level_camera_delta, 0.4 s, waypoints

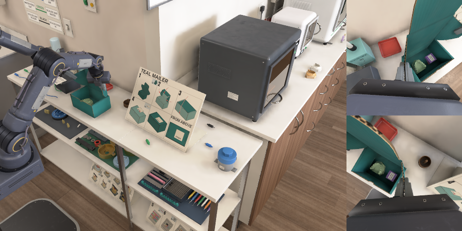R -382 911 1403, 3 93 36, 100 -2 -5, 2. L -572 917 1536, 63 75 20, 29 2 -96, 2. Base. Camera 1937, 0 62 79, 100 1 0

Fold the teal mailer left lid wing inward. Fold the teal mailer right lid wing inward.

R485501503502535500498 L508501481500466499498 B500500500
